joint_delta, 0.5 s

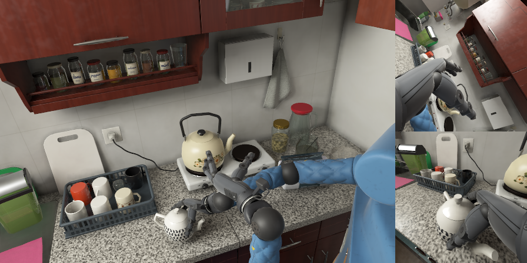R joints 68 13 -73 79 18 -71 114, 670 -13 99, 37 44 -82, 81 -59 5, 96, tips 17 -12 122, 29 109 121, 6 110 124, -17 102 121. L joints 45 -8 -18 136 18 -82 107, 459 -1 470, 27 -95 17, -96 -25 11, 96, tips 17 13 122, 29 -106 123, 6 -107 125, -18 -107 121. Torso joints 424. Camera 203 601 950, 43 -74 -51, -88 -46 -8

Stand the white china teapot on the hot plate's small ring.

R476616520667486373576494t504546500i497462506m500473502r500491501 L502500500500500499500500
